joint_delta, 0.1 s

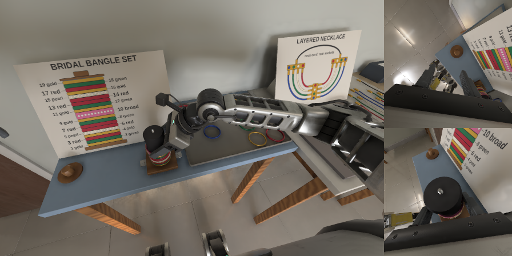R joints 60 36 -75 115 -110 52 -4, 392 37 91, 14 69 -71, 98 -20 0, 67. L joints 127 78 -112 115 -77 100 -98, 357 354 227, 0 0 -100, 70 -71 0, 60. Torso joints 382. Base. Head -11 48. Camera 117 -16 453, 65 -13 -75, -20 -98 0

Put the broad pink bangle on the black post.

R499500499499500500499515 B500500500
